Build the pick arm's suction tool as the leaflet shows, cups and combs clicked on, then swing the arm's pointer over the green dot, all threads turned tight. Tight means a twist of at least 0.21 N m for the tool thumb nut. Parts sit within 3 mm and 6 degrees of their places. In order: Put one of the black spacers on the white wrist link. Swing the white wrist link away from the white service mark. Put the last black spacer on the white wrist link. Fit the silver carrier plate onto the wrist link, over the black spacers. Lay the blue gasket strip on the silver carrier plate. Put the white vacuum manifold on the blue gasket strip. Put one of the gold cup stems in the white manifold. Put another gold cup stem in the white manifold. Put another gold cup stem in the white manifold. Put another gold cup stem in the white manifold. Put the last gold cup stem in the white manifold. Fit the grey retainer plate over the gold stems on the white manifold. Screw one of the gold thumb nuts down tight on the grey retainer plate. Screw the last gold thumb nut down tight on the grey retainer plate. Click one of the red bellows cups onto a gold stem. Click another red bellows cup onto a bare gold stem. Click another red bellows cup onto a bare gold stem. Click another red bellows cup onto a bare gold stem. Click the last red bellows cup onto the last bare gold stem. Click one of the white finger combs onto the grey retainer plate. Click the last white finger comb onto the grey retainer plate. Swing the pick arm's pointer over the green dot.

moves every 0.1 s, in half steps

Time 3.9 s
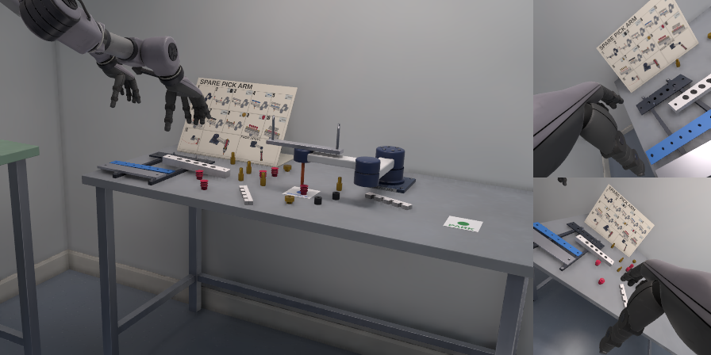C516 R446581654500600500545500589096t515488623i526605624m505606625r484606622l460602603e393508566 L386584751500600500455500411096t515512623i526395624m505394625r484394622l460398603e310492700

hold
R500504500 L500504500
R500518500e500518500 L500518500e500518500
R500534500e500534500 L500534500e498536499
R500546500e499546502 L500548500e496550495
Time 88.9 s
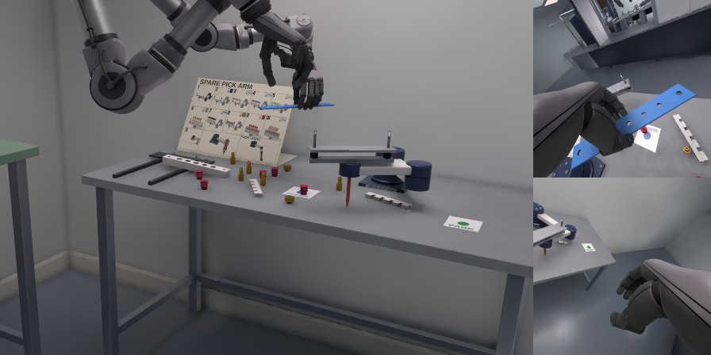C516 R511538562500600501600500505033t515523624i523571625m505571625r489540566l473537559e428544557 L528574711488599492466503594030t515475624i523430625m505430625r487430622l468434610e453525714

B516492473
B526487456
B533483445
B536482440
Lt504469489r500505499 B533483444
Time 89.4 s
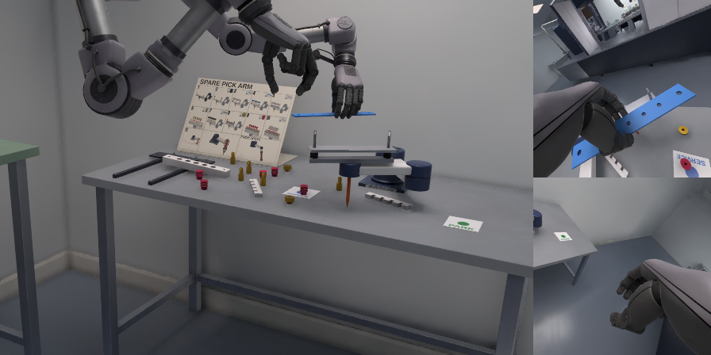C516 R512538532501600500599499487033t515523624i523571625m505571625r489540566l473537559e429544545 L556574676487599495483503599030t515475624i523430625m505430625r487430622l468434610e479524695

L498500503 B526487454
B517491470
B507497489
hold
hold
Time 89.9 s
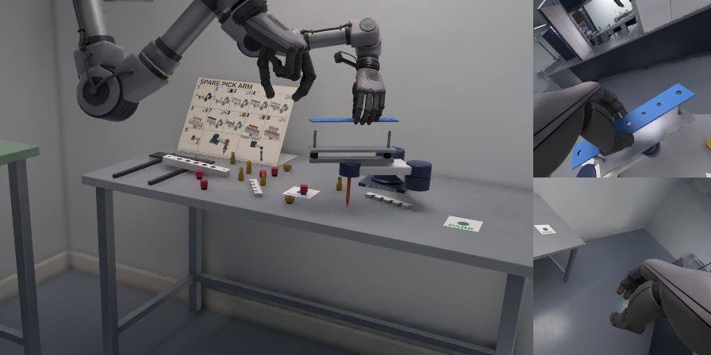C516 R510538521501600501598499479033t515523624i523571625m505571625r489540566l473537559e428544537 L565574661486599496491503600030t516475624i523430625m505430625r487430622l468434610e493524683

hold
hold
hold
L500502500
L499510497
L499516497
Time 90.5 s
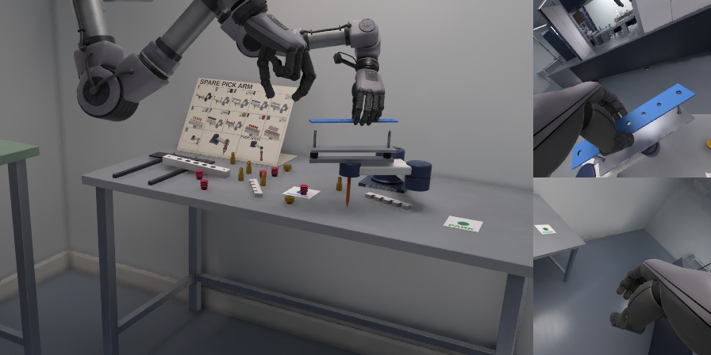C516 R510538521501600500598499479033t515523624i523571625m505571625r489540566l473537559e428544538 L565575661487599496491503600030t516475624i523430625m505430625r487430622l468434610e493524683

L499514497
L500508500
L500506500
hold
hold
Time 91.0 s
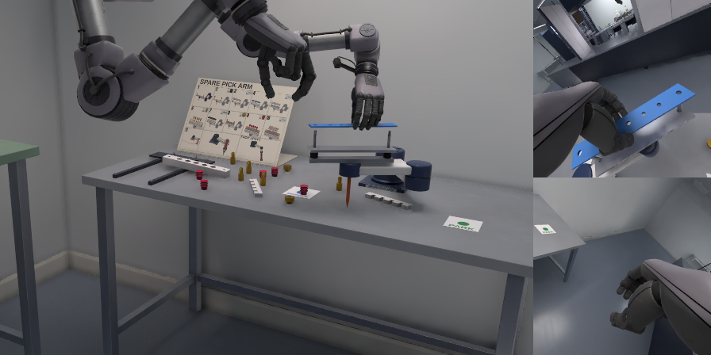C516 R510538521501600500598499479033t515523624i523571625m505571625r489540566l473537559e428544538 L565578661487599496491503600030t516475624i523430625m505430625r487430622l468434610e493524682

hold
hold
L501508498501500503500
L503514499502500504500
L503514499
L500512500
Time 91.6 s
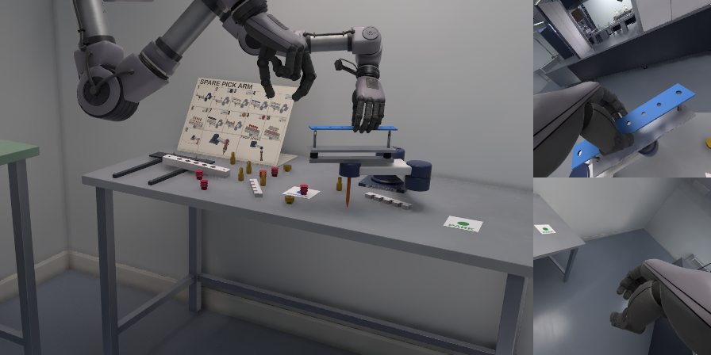C516 R510538521501600500598499479033t515523624i523571625m505571625r489540566l473537559e428544538 L565580661485599497491502600030t516475624i523430625m505430625r487430622l468434610e494523681

L501510498500498500500
L501506498
L500502500
L497500501
L498500503
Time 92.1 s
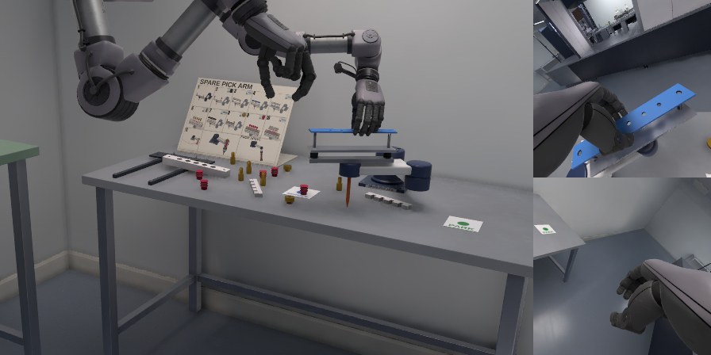C516 R510538521501600500598499479033t515523624i523571625m505571625r489540566l473537559e428544538 L565582660485599496490502599030t516475624i523430625m505430625r487430622l468434610e494523681

L502502504
hold
L503500499
L501502498
L498502499
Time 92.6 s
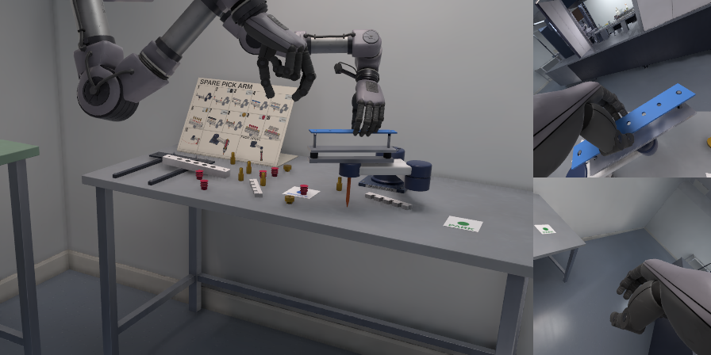C516 R510538521501600500598499479033t515523624i523571625m505571625r489540566l473537559e428544538 L565582661485599496490502599030t516475624i523430625m505430625r487430622l468434610e495522681

hold
L500502500
hold
hold
hold
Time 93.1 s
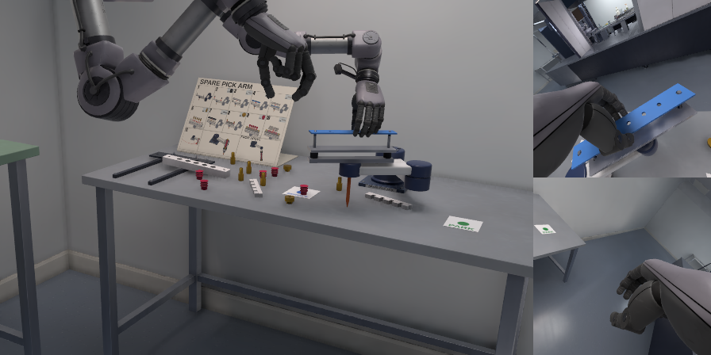C516 R510538521501600500598499479033t515523624i523571625m505571625r489540566l473537559e428544538 L565583661485599496490502599030t516475624i523430625m505430625r487430622l468434610e495523681

L500504500
L500508500
L500508500
L499504497
L498502499
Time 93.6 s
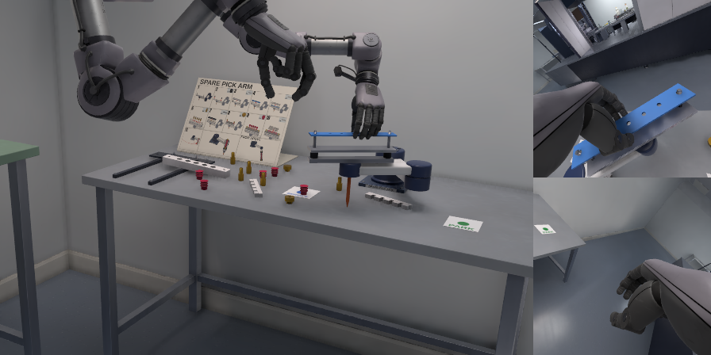C516 R510538521501600500598499479033t515523624i523571625m505571625r489540566l473537559e428544538 L565584660485599497490502599030t516475624i523430625m505430625r487430622l468434610e495522680

L497502501
L498502503
L502502504t502470489
L503502502
L503502499
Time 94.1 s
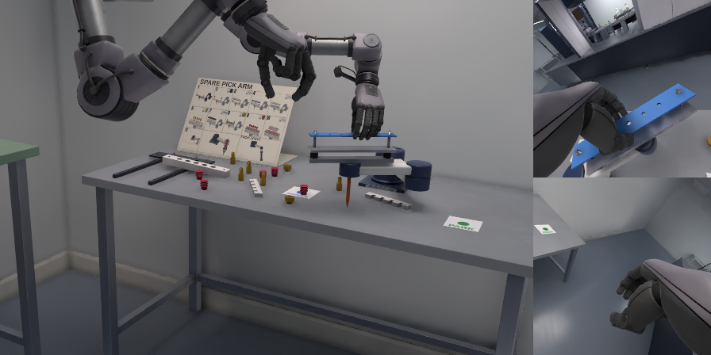C516 R510538521501600500598499479033t515523624i523571625m505571625r489540566l473537559e428544538 L565585661485599496490502599030t515475624i523430625m505430625r487430622l468434610e495522681

L501504498
L500504496
L499506497
L498506499
L499502502
L499502502
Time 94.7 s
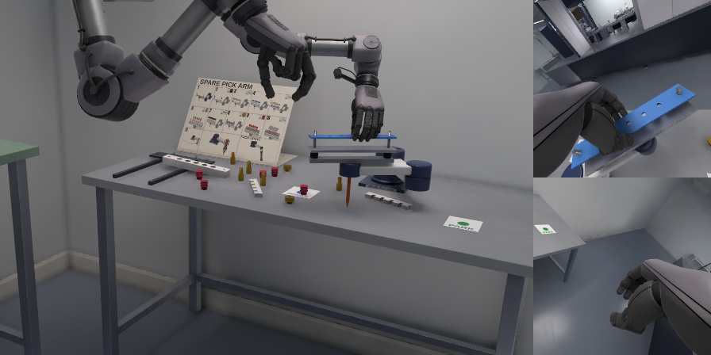C516 R510538521501600500598500479033t515523624i523571625m505571625r489540566l473537559e428544538 L565586661485599496490502599030t515475624i523430625m505430625r487430622l468434610e495522680

L500502500
hold
hold
hold
L500510500
L500520500
